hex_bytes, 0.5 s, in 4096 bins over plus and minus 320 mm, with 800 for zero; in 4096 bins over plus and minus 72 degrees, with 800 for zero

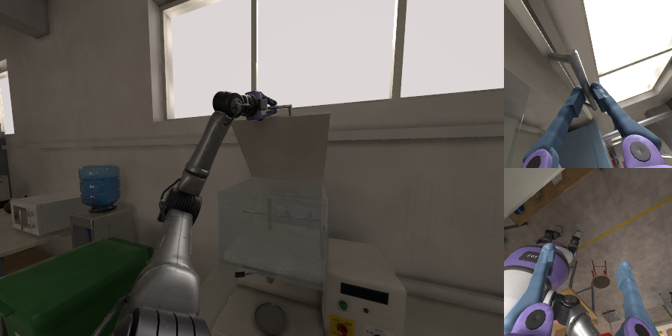R 445 88 -172, 0 100 0, 42 0 -91, 100. L 76 -175 642, 68 -16 71, -6 -99 -16, 11. Camera 1471, 0 8 100, 100 0 0

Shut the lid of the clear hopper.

80080080080080080000072C5CD6209587E4764FFF
